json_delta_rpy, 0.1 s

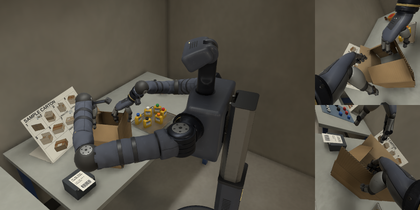R 502 -48 247, 4 2 -100, 89 46 4, 47, tips 15 16 124, 21 78 126, 4 78 125, -13 78 122, -28 80 110. L 582 81 320, 6 -8 -99, -56 82 -10, 96, tips 15 12 123, 21 -106 124, 4 -106 125, -13 -107 122, -28 -103 103. Base. Camera -174 927 1088, 36 -76 -54, -91 -42 -2

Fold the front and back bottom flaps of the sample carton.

{"right": {"position": {"x": 0.1, "y": -0.1, "z": 15.0}}}
